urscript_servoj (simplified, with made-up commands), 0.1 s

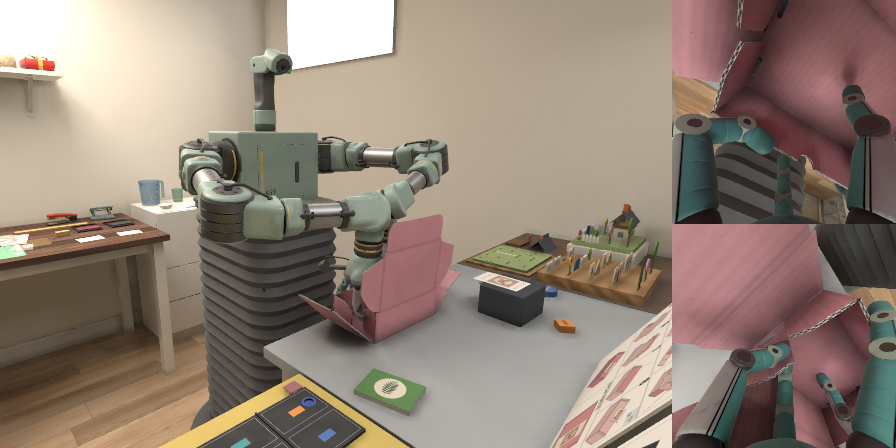R joints 79 23 -88 92 -128 107 108, 489 -72 842, -10 4 -99, -30 95 7, 59, tips 0 -1 144, 85 48 139, -10 8 146. L joints 93 16 -109 99 -108 95 21, 421 58 846, -20 11 -97, 84 -49 -23, 92, tips 0 79 148, 17 -9 108, -55 -33 152. Torso joints 333. Base. Camera 1033 -678 1236, -70 67 -22, 69 72 1
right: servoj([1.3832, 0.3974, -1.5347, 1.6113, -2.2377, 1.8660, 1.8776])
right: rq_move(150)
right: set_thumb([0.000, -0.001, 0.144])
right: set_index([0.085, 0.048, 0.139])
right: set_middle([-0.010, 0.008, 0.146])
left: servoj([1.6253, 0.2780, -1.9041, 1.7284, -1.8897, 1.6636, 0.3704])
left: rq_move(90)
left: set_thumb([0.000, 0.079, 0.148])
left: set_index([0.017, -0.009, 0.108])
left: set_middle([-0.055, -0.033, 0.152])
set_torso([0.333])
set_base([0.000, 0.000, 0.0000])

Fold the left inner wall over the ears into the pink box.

right: servoj([1.3667, 0.3958, -1.5454, 1.6154, -2.2637, 1.8477, 1.8951])
right: rq_move(176)
right: set_thumb([0.000, -0.001, 0.140])
right: set_index([0.079, 0.046, 0.142])
right: set_middle([0.001, -0.001, 0.140])
left: servoj([1.7387, 0.3087, -1.8712, 1.7680, -1.8147, 1.7502, 0.3057])
left: rq_move(81)
left: set_thumb([0.000, 0.078, 0.148])
left: set_middle([-0.063, -0.036, 0.149])
set_base([0.000, 0.000, -0.0006])
